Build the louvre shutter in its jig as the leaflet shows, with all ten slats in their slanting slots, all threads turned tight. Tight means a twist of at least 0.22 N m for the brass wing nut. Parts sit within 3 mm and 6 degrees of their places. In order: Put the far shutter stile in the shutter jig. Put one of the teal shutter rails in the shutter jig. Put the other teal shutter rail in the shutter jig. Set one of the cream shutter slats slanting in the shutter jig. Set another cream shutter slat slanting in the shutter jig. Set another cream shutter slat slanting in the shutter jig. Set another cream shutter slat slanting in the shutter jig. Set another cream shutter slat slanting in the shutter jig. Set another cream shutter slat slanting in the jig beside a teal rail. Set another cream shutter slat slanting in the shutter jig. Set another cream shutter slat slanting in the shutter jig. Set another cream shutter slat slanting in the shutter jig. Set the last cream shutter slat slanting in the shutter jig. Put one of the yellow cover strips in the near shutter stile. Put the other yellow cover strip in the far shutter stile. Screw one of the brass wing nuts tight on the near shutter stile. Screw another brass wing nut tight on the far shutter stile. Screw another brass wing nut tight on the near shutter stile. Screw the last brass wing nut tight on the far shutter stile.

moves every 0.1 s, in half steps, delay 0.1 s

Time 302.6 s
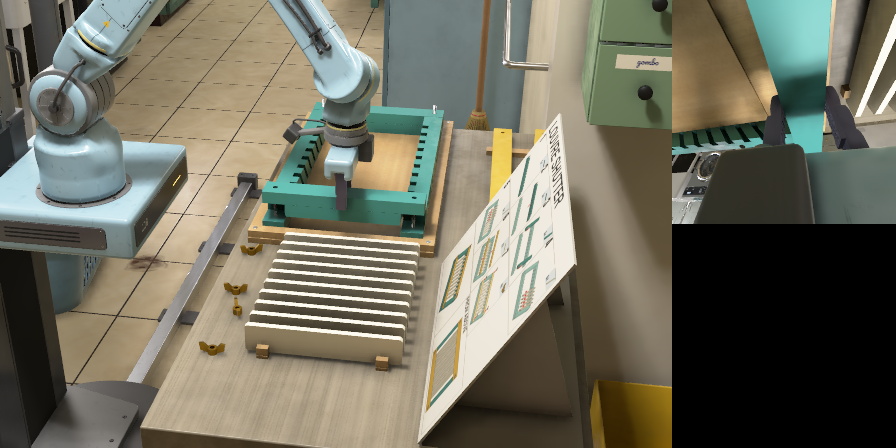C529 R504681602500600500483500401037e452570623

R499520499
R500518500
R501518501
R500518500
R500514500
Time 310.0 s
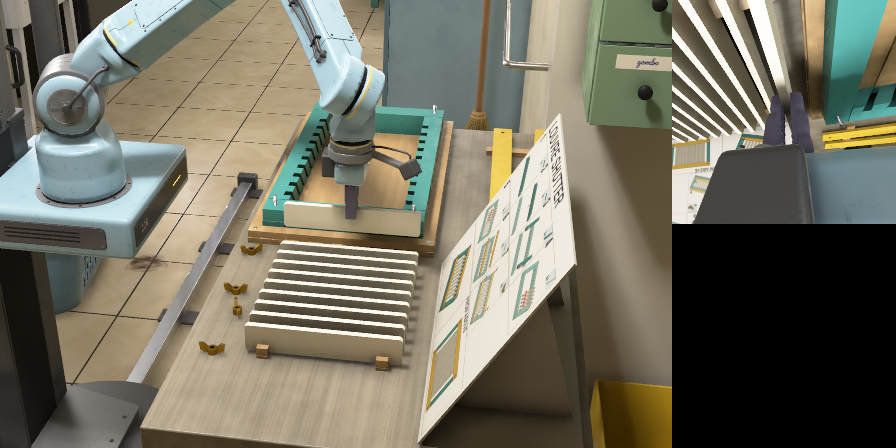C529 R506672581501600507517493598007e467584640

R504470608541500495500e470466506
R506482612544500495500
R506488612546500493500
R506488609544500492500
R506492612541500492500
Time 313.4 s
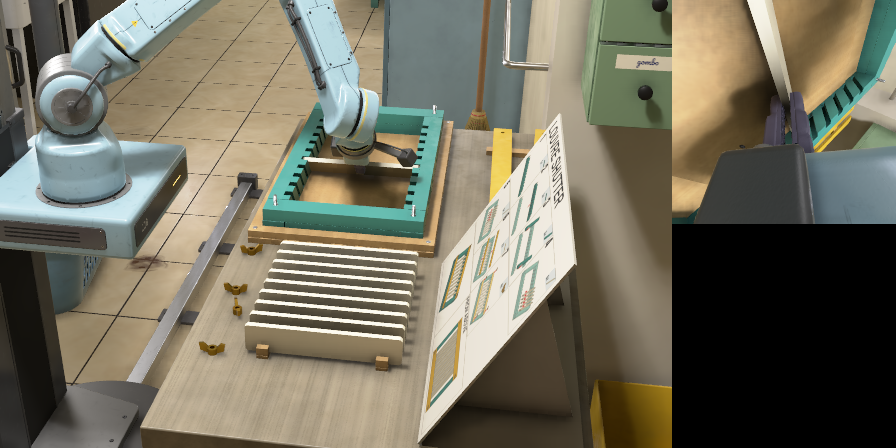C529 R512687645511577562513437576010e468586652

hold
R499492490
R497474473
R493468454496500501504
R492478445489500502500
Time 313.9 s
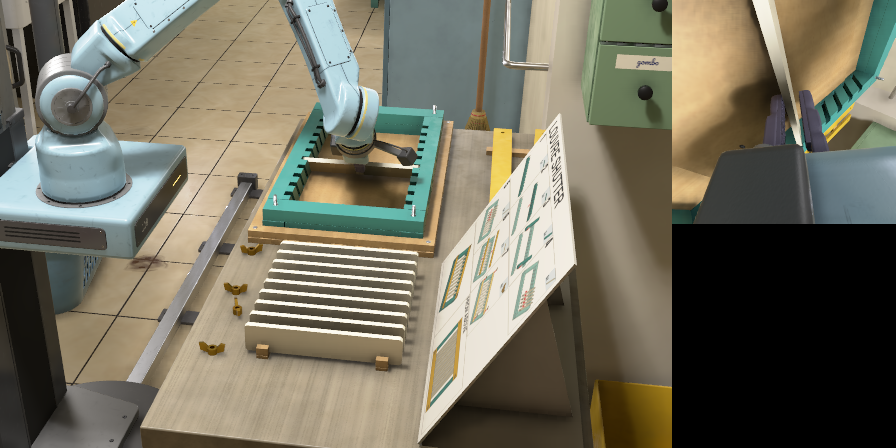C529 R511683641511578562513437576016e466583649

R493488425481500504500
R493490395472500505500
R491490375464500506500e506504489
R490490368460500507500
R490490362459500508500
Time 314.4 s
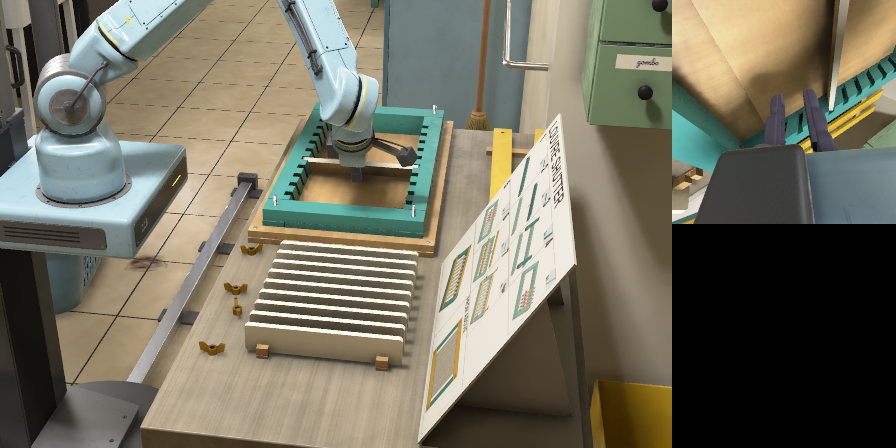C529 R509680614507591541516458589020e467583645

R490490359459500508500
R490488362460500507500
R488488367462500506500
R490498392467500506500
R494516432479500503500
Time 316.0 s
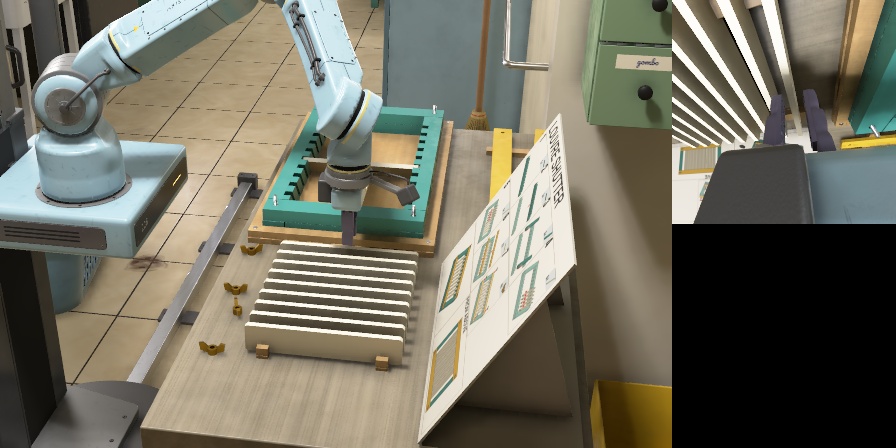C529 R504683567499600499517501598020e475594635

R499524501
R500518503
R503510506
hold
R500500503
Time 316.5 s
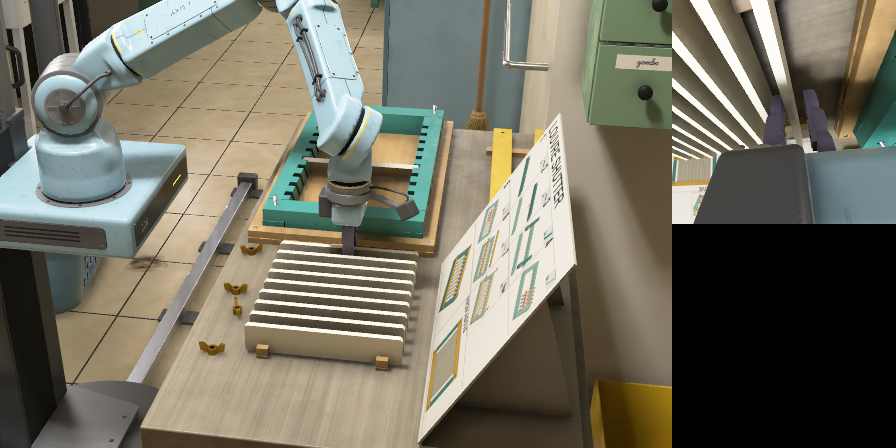C529 R504688568499600499517501598020e476596635

R499500501500500500480
hold
hold
hold
hold
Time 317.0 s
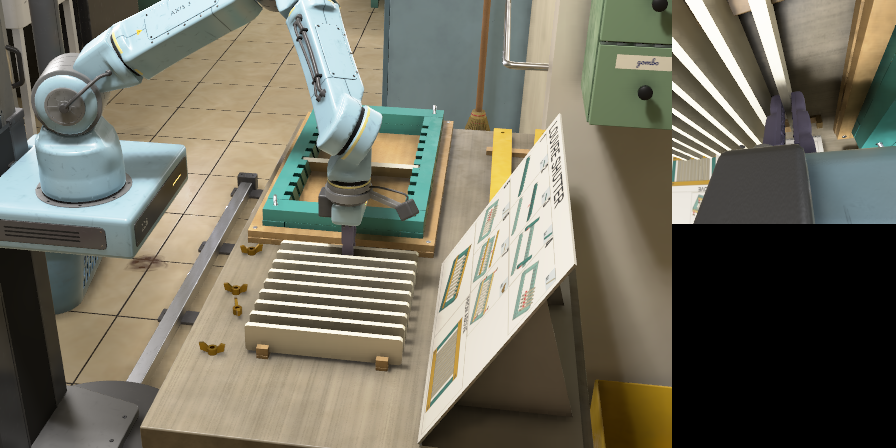C529 R504688568499600499517501598008e476596635

hold
hold
hold
R500480500
R500458500
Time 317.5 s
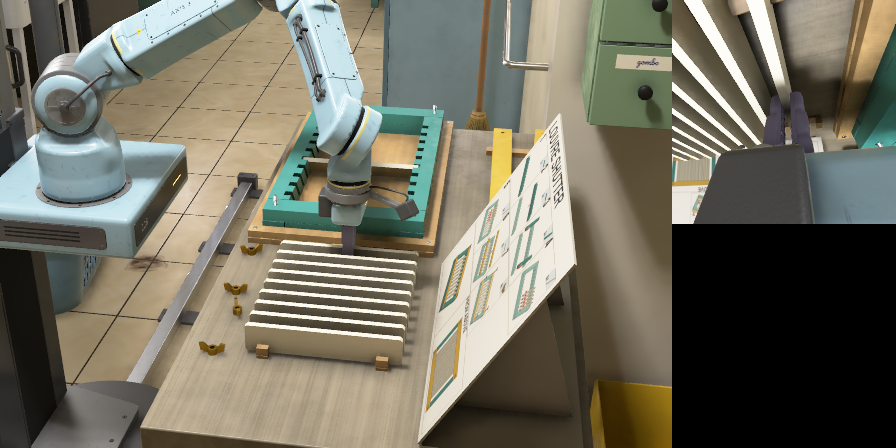C529 R504687569499600499517501598007e476595635

R501438510504500499500
R500432527510500499500
R502442558523500498500
R505462588536500494500
R506476601541500495500
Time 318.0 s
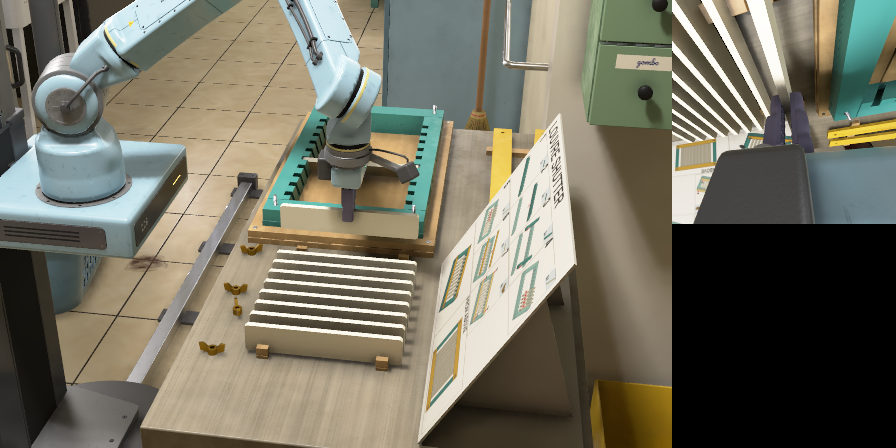C529 R505672578502599511517489598007e468584637

R503482603543500493500
R504486605543500493500
R504488605543500493500
R506492604540500493500
R506502601537500493500
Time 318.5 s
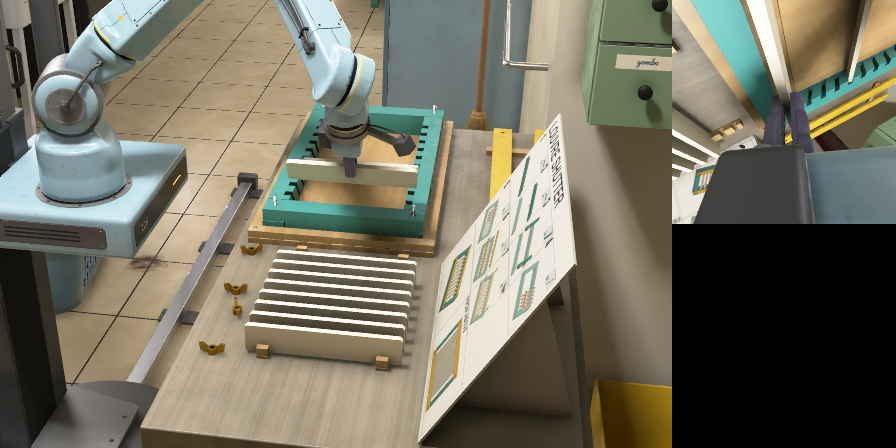C529 R506668606508587548515451586007e462577637

R508520591528500495500
R507536572517500498500
R507540551e520522525
R506534533
R502520517
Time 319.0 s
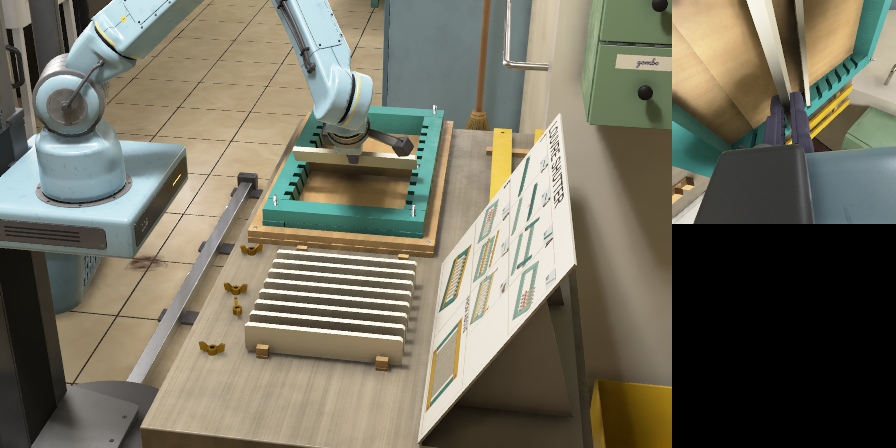C529 R508675626510577562514437576007e465581642

hold
hold
hold
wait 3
R501506501
R503510506
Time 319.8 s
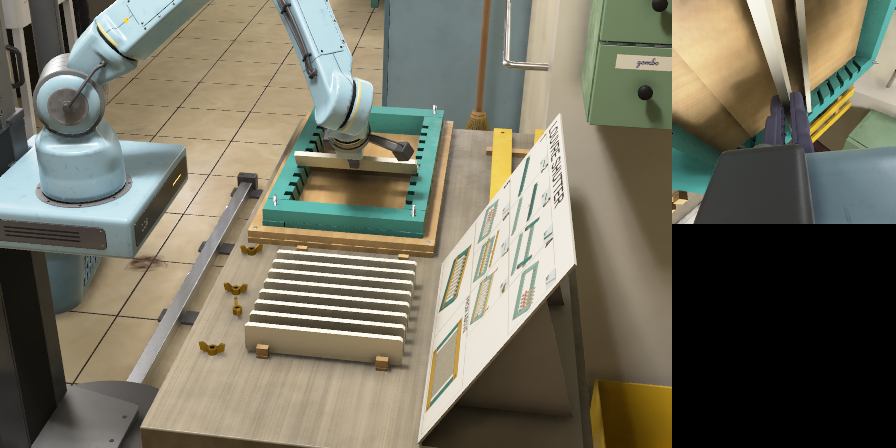C529 R508676627510578562514437576007e465581643

R504514510
R504514513
R502520517
R503526521
R505528523
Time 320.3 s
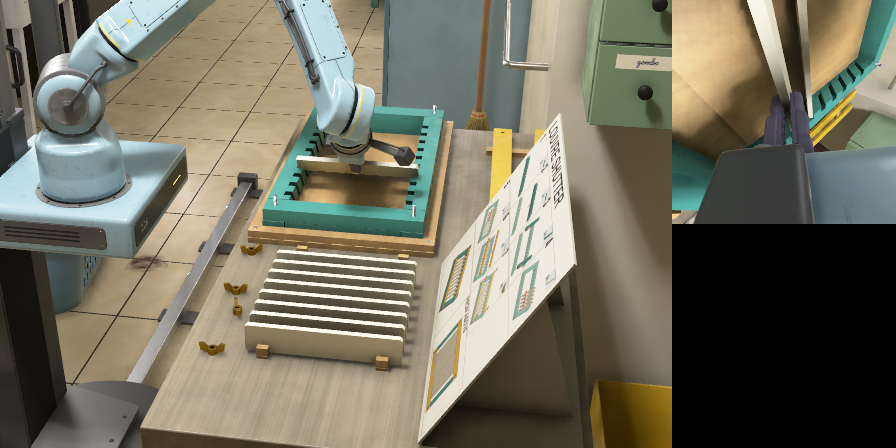C529 R509681631510577562514437576007e468584645

R505528523
R502522520
R501518516
hold
R499502501
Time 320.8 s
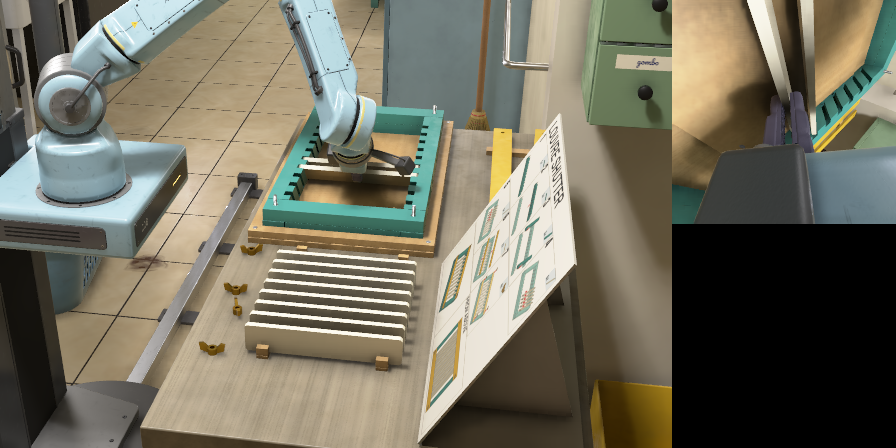C529 R510687636511578562514437576007e470587648

hold
hold
R500502500500500500510
R500502500500500500509
hold
hold
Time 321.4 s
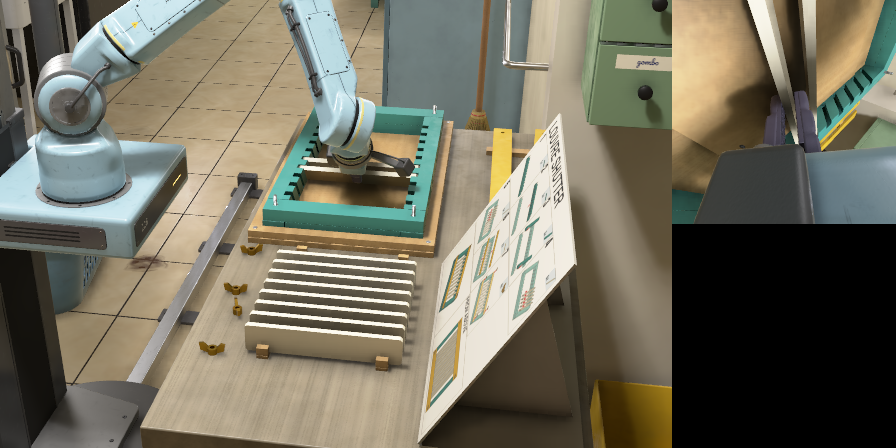C529 R510687636511577562514437576016e470587648

R499490490
R497472473
R495466456496500501504
R492474442490500504500
R493482422481500504500
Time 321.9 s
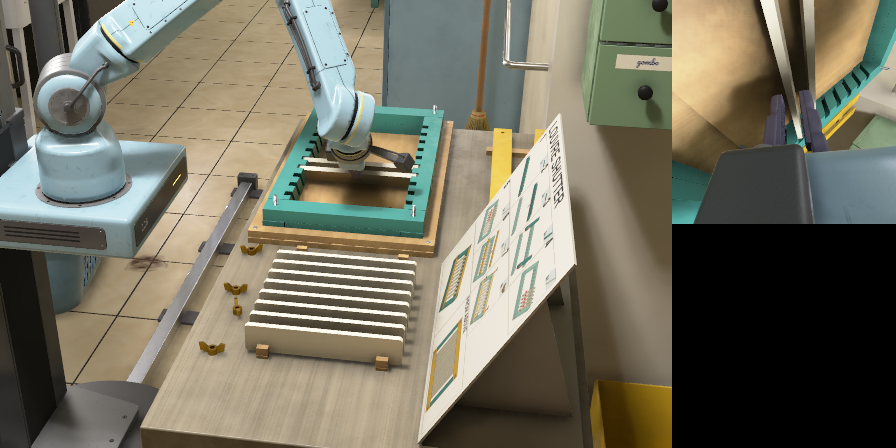C529 R509682629510579560514439578019e467584644

R493486395469500504500
R491488372462500506500
R491488367460500507500
R490486365459500508500
R490484365459500508500
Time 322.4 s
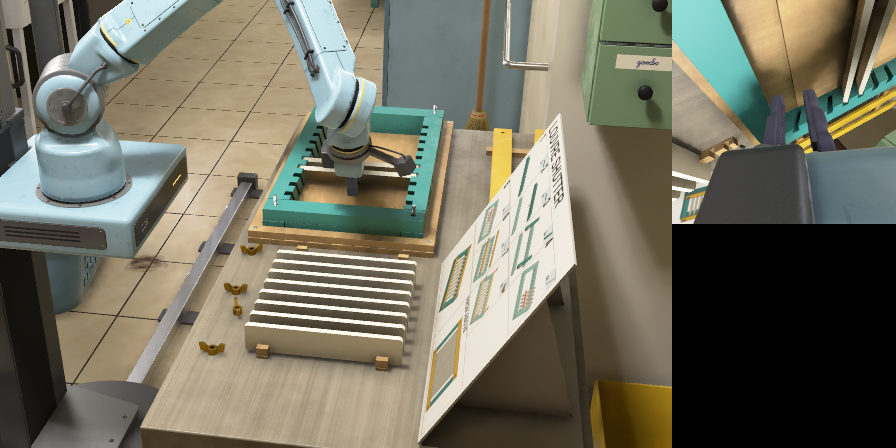C529 R506678598505594534517466593020e468585639

R491486367459500505500
R491488369460500507500e522532482
R494502399469500504500e525536485
R498526442481500504500
R498532477
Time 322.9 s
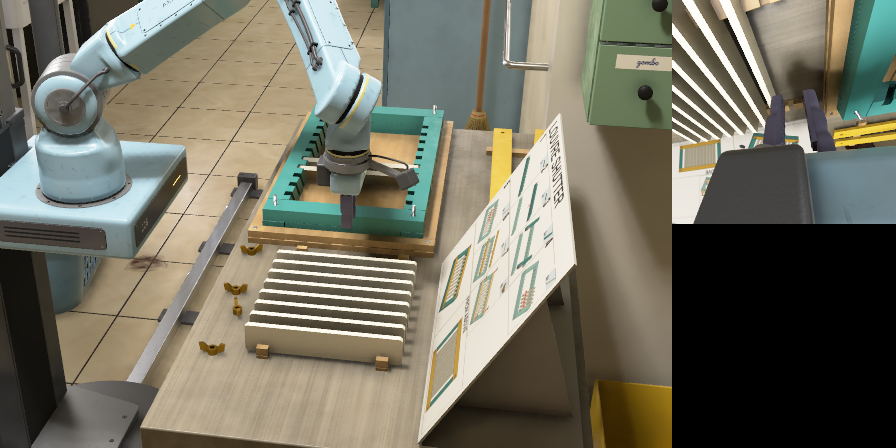C529 R504676566500600502518498598020e474592634

R499518493497500500500
R500504500
hold
hold
hold
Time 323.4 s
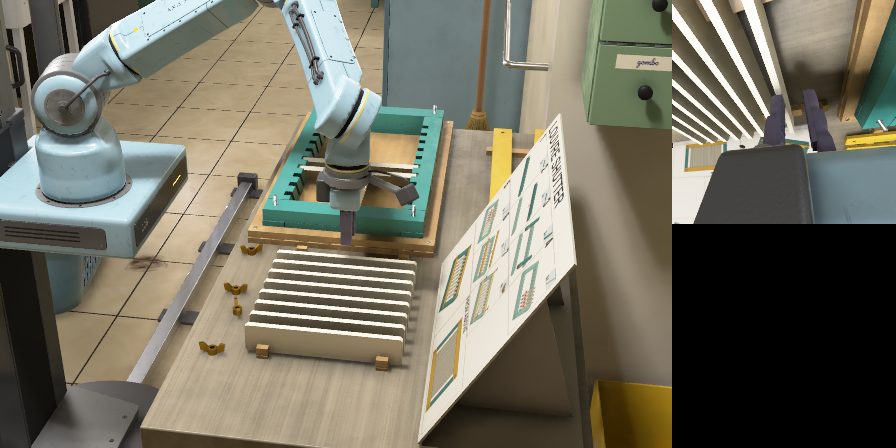C529 R504679564499600500518501598020e475594633

R499506487
R497512476
R497522479
R499528493
R500528500
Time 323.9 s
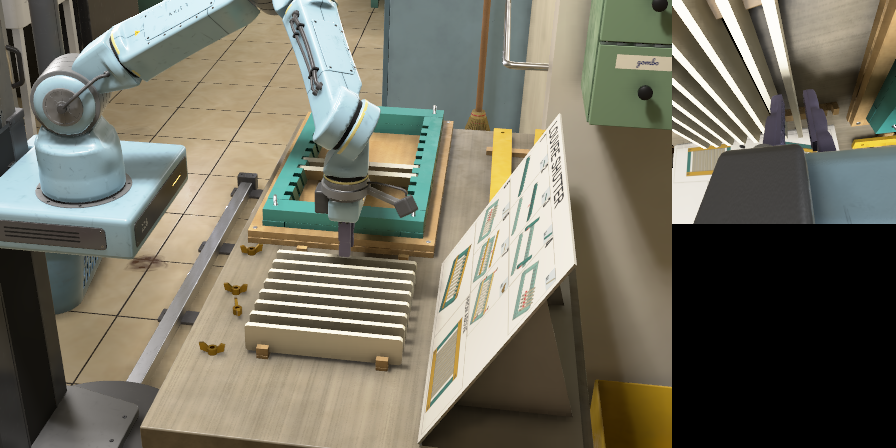C529 R503684561499600500518500598020e476597630

R499524501
R500518503
R503510506
R501504504
hold
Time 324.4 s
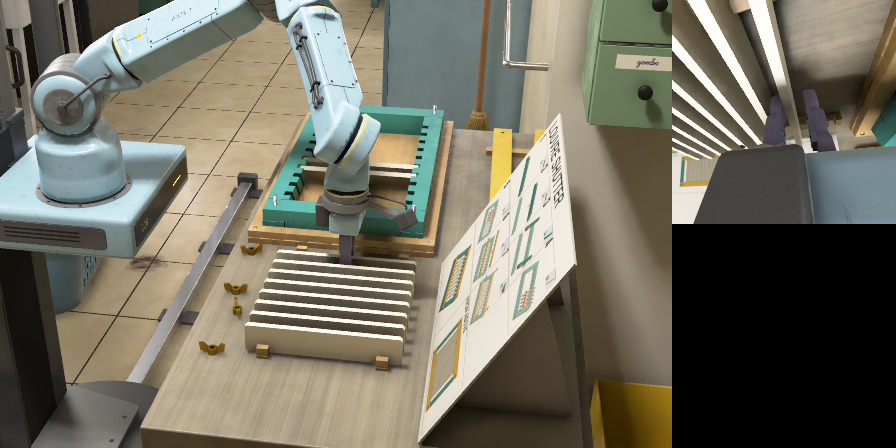C529 R503688561499600500518501598020e477599630

hold
R500500500500498500480
hold
hold
hold
hold
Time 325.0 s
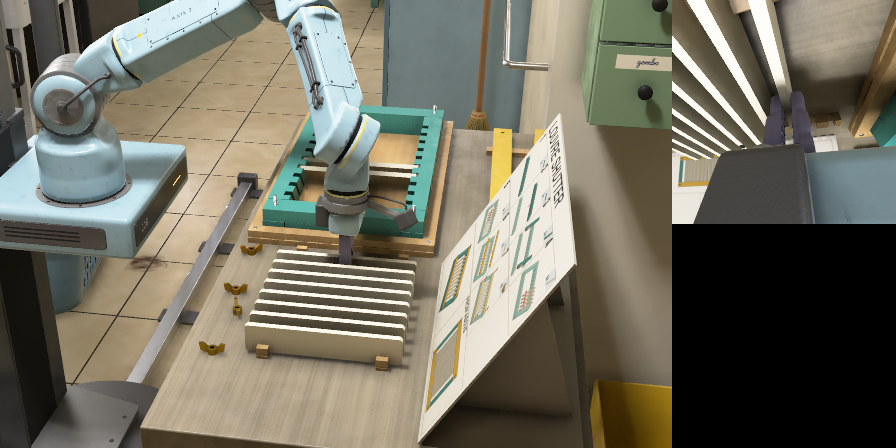C529 R503688561499600500517501599007e477599630

hold
hold
hold
R500474500
R500448506
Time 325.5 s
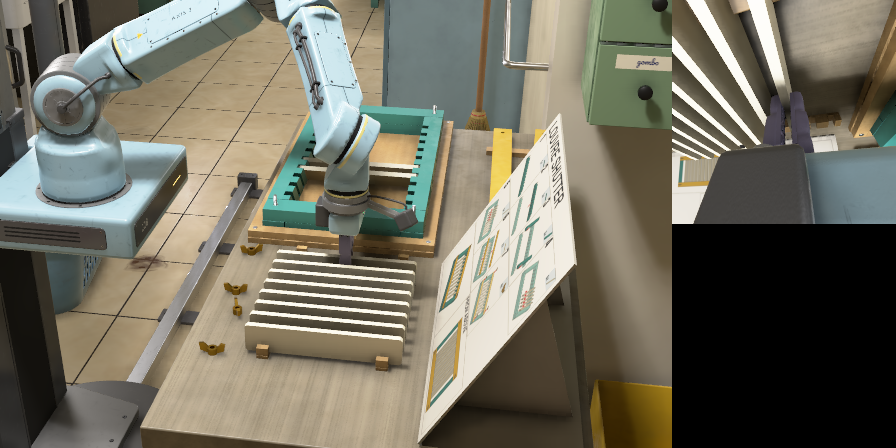C529 R503688561499600500517500599007e477598630

R500430524507502499500
R501432545519502496500
R501450575531500496500
R503472601543500493500
R507482613548500493500
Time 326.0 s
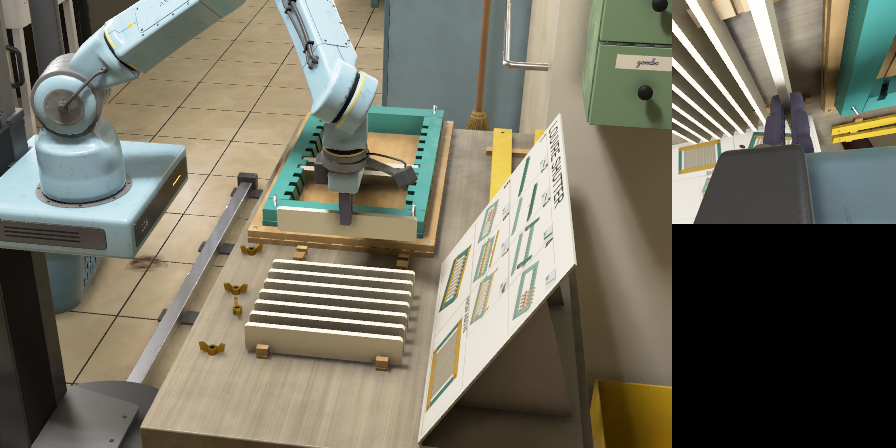C529 R504672574503599516517483597007e468585633

R505482615548500493500
R505484618547500492500
R505490615547500492500
R506508604538500494500
R508528588526500495500
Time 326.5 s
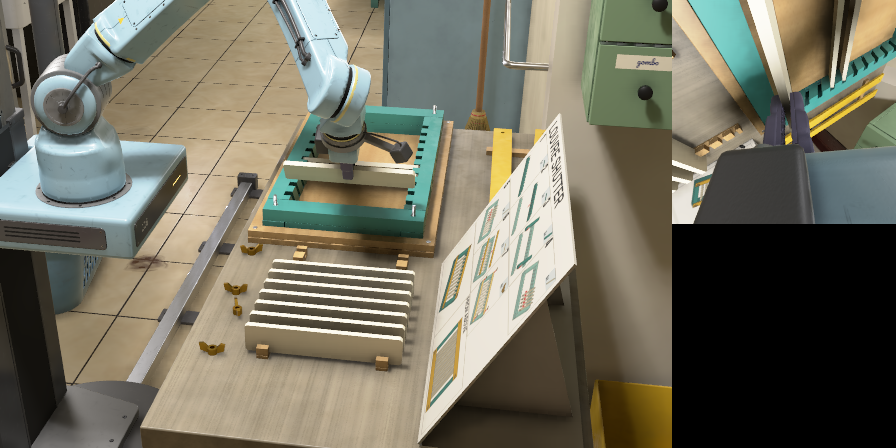C529 R505668605509582556515443581007e463579633

R507538567514500498500
R505538544
R503524521
hold
R500500500
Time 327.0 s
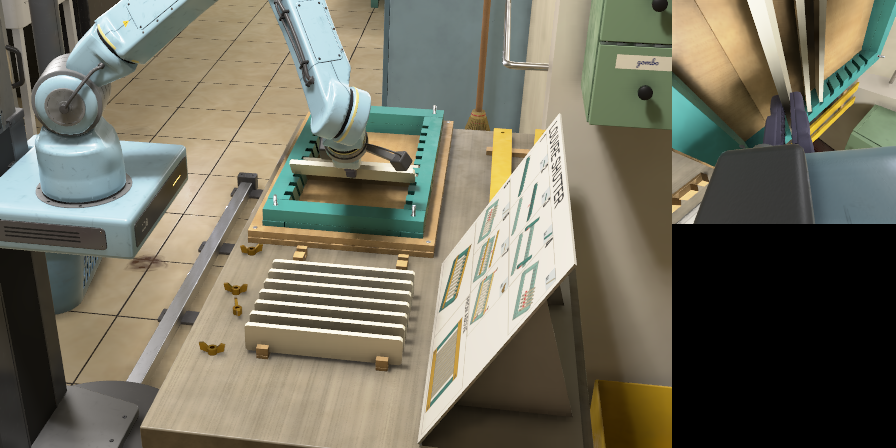C529 R507676619510577563514436576007e466582637

hold
hold
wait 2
R501504504
R501508507
R502512511
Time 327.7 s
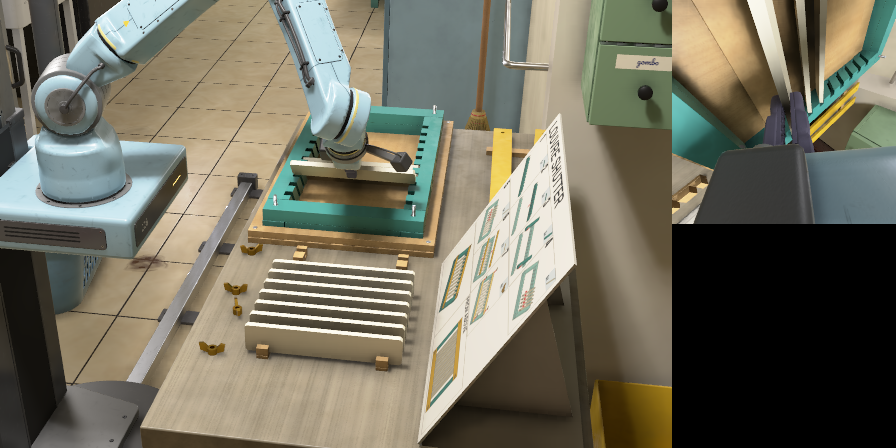C529 R507677619510577563514436576007e467583637

R502516514
R502520517
R503526521
R505528523
R503528521
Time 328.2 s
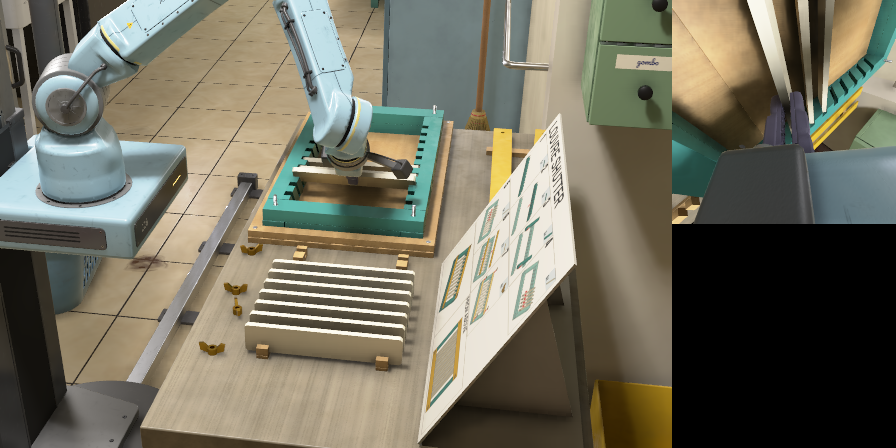C529 R508683624510577563514436576007e469586640

R501524518
R501516513
R501508507
hold
hold
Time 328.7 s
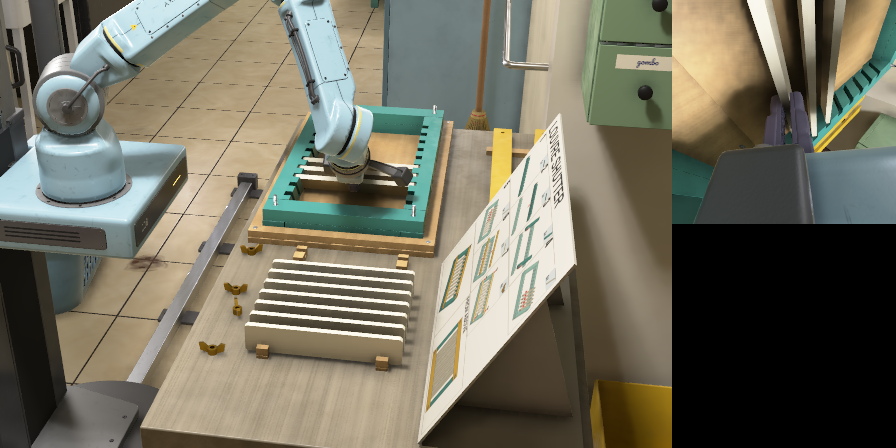C529 R508687627511577563514436576007e471588642

hold
R500500500500500500510
R500500500500500500509
hold
hold
R499490490
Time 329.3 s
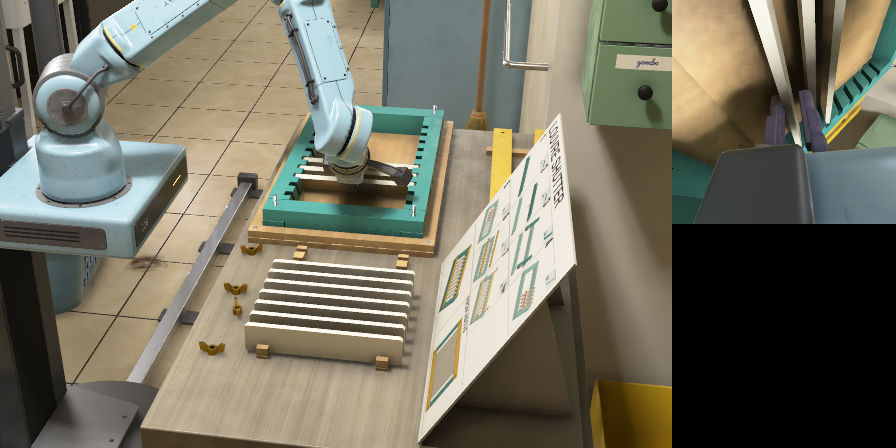C529 R508687627511577563514436576016e471588642

R495472472
R495464453496500501504
R494474443489500502500
R493484425480500505500
R493486398470500506500e503504492
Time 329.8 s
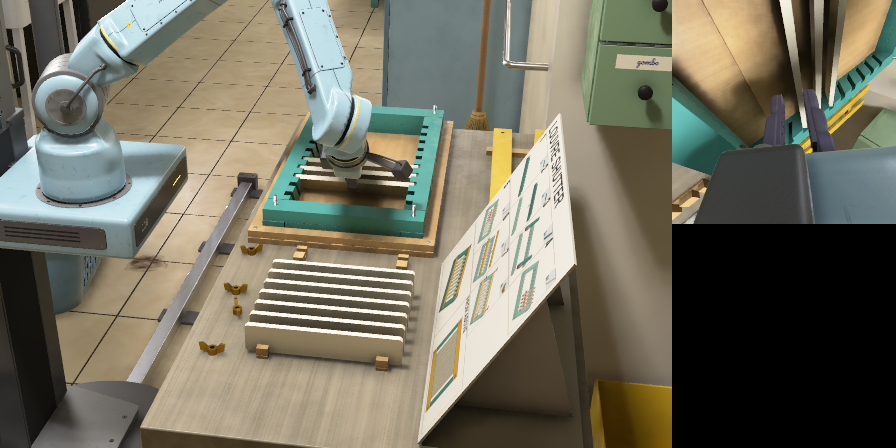C529 R507680614509582556515443581020e468584637

R492486377462500506500
R491486372459500505500
R490486368459500508500
R491486364457500510500
R491488369457500507500
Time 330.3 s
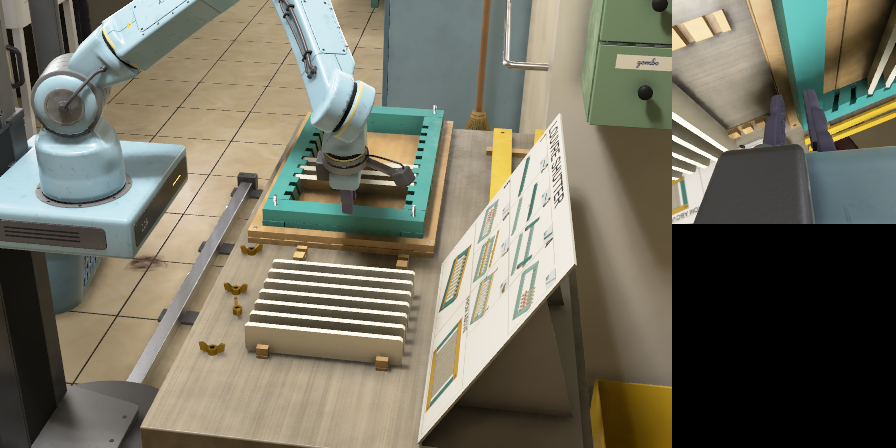C529 R504676578503597522517478596020e471588633

R492490377460500507500
R494504402469500504500
R498528448483498502500
R499532482493500501500
R500518497
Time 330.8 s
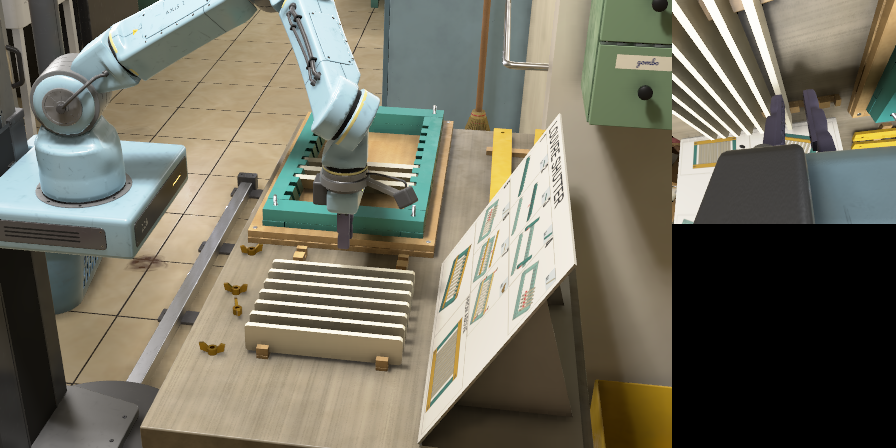C529 R503679557499600500517500598020e475595628

hold
hold
hold
hold
R498504486
R495510472
